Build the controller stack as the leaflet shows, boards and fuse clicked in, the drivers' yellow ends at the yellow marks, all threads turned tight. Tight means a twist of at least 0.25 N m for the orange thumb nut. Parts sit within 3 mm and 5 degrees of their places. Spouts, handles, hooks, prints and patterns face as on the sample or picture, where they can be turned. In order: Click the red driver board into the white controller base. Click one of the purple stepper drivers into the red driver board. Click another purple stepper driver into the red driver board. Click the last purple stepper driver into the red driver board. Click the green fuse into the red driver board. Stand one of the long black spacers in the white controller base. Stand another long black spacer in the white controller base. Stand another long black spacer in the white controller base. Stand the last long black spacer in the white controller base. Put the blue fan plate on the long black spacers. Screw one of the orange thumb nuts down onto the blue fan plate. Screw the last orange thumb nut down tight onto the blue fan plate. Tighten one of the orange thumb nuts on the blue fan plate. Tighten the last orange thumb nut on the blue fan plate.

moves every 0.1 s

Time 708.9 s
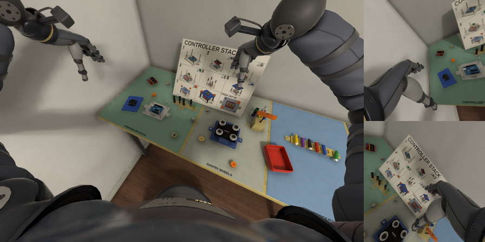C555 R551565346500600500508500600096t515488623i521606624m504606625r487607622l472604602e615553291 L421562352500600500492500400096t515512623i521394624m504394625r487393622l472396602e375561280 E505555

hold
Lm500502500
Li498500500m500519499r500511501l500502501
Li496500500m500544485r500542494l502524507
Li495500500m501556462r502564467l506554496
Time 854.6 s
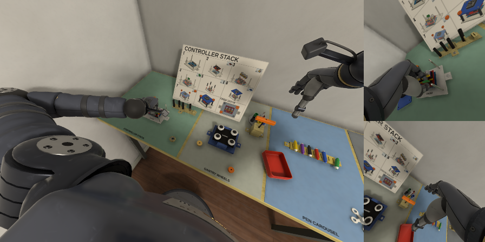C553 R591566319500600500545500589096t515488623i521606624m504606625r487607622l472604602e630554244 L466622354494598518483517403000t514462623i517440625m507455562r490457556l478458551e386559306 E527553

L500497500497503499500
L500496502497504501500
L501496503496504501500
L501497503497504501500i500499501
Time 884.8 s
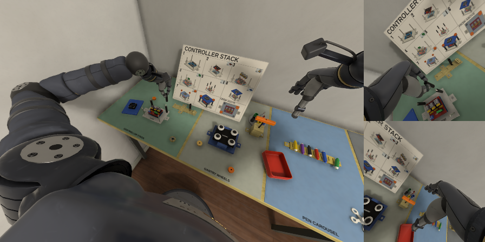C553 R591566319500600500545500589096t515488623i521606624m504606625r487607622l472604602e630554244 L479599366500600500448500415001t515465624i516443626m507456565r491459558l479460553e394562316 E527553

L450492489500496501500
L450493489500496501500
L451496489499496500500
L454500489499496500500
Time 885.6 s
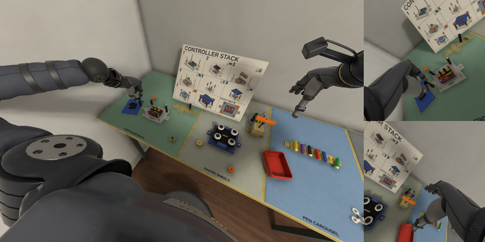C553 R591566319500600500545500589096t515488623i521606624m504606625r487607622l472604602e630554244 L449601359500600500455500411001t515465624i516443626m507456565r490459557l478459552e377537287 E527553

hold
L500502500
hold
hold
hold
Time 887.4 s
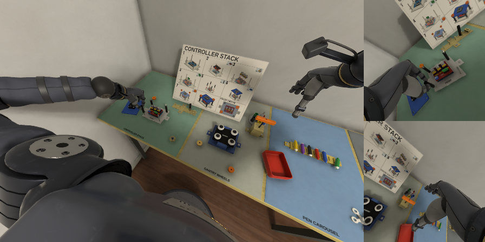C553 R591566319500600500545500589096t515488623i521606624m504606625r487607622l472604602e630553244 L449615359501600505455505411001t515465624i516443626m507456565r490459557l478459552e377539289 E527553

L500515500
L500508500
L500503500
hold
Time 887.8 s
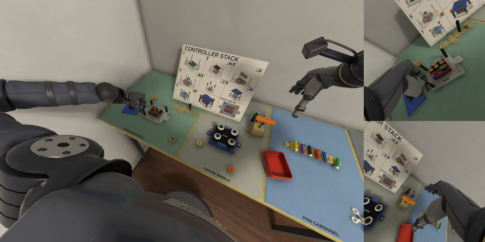C553 R591566319500600500545500589096t515488623i521606624m504606625r487607622l472604602e630553244 L449619359501600505455505411001t515465624i516443626m507456565r490459557l478459552e378541291 E527553

hold
L500501500t500496499i501504499
L500500500t500501500i500501500
L500494500t500502500i500498500
L501487500t500503500i499497500
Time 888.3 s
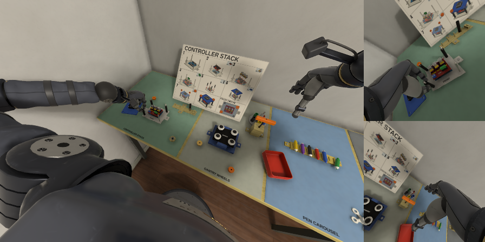C553 R591566319500600500545500589096t515488623i521606624m504606625r487607622l472604602e630553244 L449618359501600505455505411004t515467625i516442626m507456565r490459557l478459552e378540290 E527553

L506481500t500503500i499496500
L514479501500501500500t500505500i499493500m500500502r500500502l500500502
L528481504499502500500t500503500m500499504r500502503
L541486507499503500500m500500504r500501506l501502505
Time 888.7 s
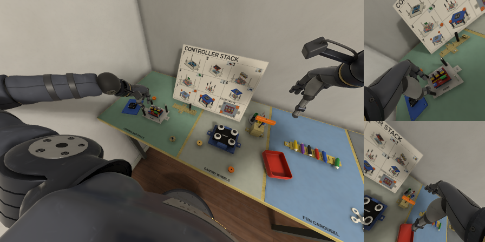C553 R591566319500600500545500589096t515488623i521606624m504606625r487607622l472604602e630554244 L458610360501600504453504412011t515472625i515435626m507455568r490460560l478459554e379542293 E527553

L549491508499504500500i500499500m500500504
L553494508499504501500r500500504l500500503
L554496508499504501500l500500502e533535545
L555496508499504500500m499500502r500500502l500500502e539532543
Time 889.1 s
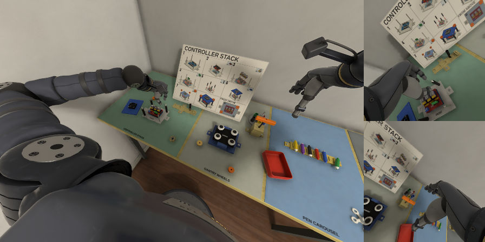C553 R591566319500600500545500589096t515488623i521606624m504606625r487607622l472604602e630554244 L480608363501600502448502414011t515472625i515435626m507456570r490460564l478460558e389558310 E527553

L555496508499504500500r500500502e541529539
L554498507499504500500m500500502e546526536
L553500508500504500500m500500502e548521532
L551503507500504501500e546517527
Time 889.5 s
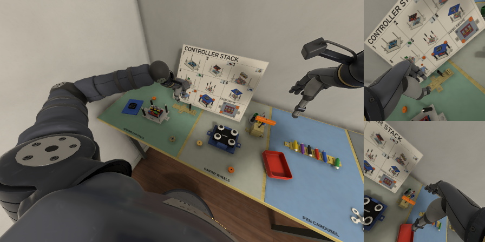C553 R591566319500600500545500589096t515488623i521606624m504606625r487607622l472604602e630554244 L503607367500600501443501418011t515472625i515435626m506456573r490460566l478461559e408569326 E527553

L541508506m500500502
L530513504500502500500
L516515502
L505513501
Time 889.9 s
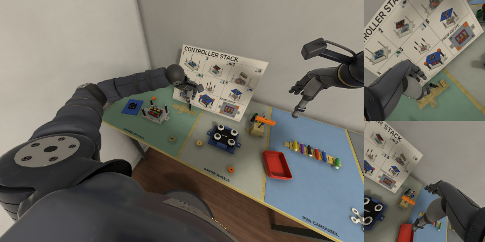C553 R591566319500600500545500589096t515488623i521606624m504606625r487607622l472604602e630554244 L514613369500600500441500419011t515472625i515435626m506456574r490460566l478461559e420574332 E527553

L500508500
hold
hold
hold
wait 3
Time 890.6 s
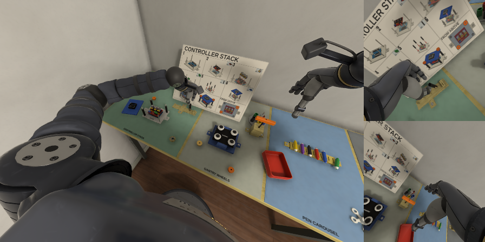C553 R591566319500600500545500589096t515488623i521606624m504606625r487607622l472604602e630554244 L514614369500600500441500419011t515472625i515435626m506456574r490460566l478461559e420575331 E527553

L500501500
L500504500
L500508500
L499510500
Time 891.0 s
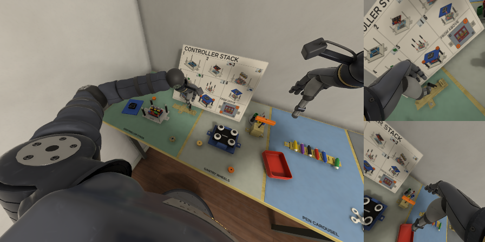C553 R591566319500600500545500589096t515488623i521606624m504606625r487607622l472604602e630554244 L514616369500600500441500419011t515472625i515435626m506456574r490460566l478461559e420576331 E527553

L499511500
L500511500
L500509500
L500505500
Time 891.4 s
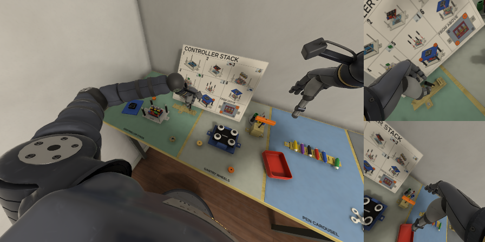C553 R591566319500600500545500589096t515488623i521606624m504606625r487607622l472604602e630554244 L513620369500600500441500419011t515472625i515435626m506456574r490460566l478461559e420577330 E527553

L500502500
hold
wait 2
Lt500494500i501507500
hold
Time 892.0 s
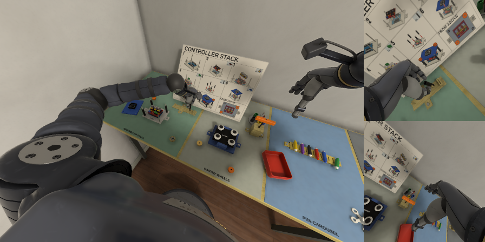C553 R591566319500600500545500589096t515488623i521606624m504606625r487607622l472604602e630554244 L514621369500600500441500419010t515471625i515436626m506456574r490460566l478461559e420578330 E527553

Li501507500
Lt500495500i501507500
Lt500495500i500507500
Lt500496499i500505498
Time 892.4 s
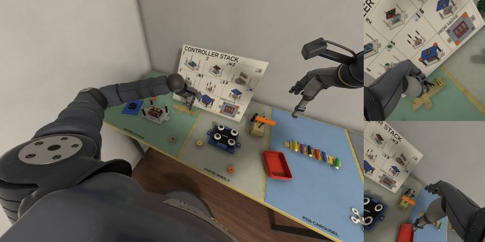C553 R591566319500600500545500589096t515488623i521606624m504606625r487607622l472604602e630554244 L514621369500600500441500419002t515466625i516443627m506456574r490460566l478461559e420578330 E527553

Lt501492497i501508496m500500497r500500497l501500498
hold
L500497500t501488497i502510497m500500497r500500497l501500497
L500491500t501490498m500500497r500500497
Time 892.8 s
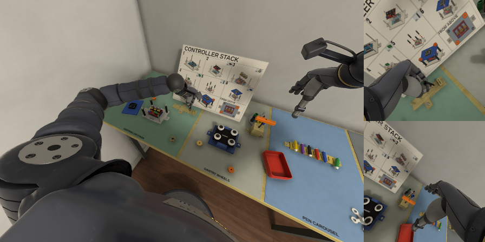C553 R591566319500600500545500589096t515488623i521606624m504606625r487607622l472604602e630554244 L514621369500600500441500419001t515465624i516443626m506456572r490460564l479461557e420577330 E527553

L499482499500501500500m500500497l500500498
L497474498500503500500i501512497m500500497r500500497l500500498
L491468495500506500500
L481466490500511500500t501490497i501511497m500500497r500499497l501499498
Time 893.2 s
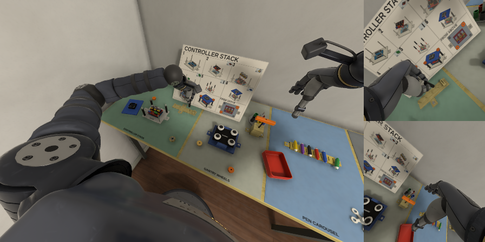C553 R591566319500600500545500589096t515488623i521606624m504606625r487607622l472604602e630554244 L513612368500600501439501421001t515465625i516443627m506456568r490460561l479460555e418573331 E527553

L468470485500516500500
L458477480499519500500
L452483476499519500500m500500498r500499499l500499499
L450487475499519500500
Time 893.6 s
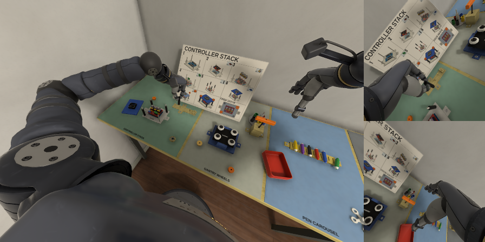C553 R591566319500600500545500589096t515488623i521606624m504606625r487607622l472604602e630554244 L496600360500600500420500440001t515465625i516444627m506456566r490459558l479459553e400564321 E527553

L451491475499519500500
L453496476499519500500r499499499
L460501480500516500500
L470507486500511500500
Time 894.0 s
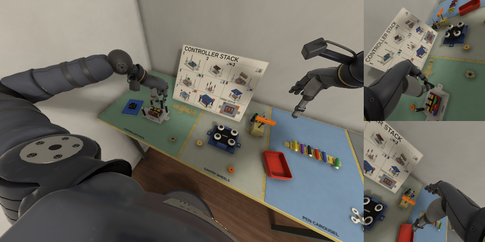C553 R591566319500600500545500589096t515488623i521606624m504606625r487607622l472604602e630554244 L478597351500600501408500460001t515465625i516444627m507456565r490458558l479459552e384551304 E527553

L481512491499507500500
L491514496
L497511499
hold
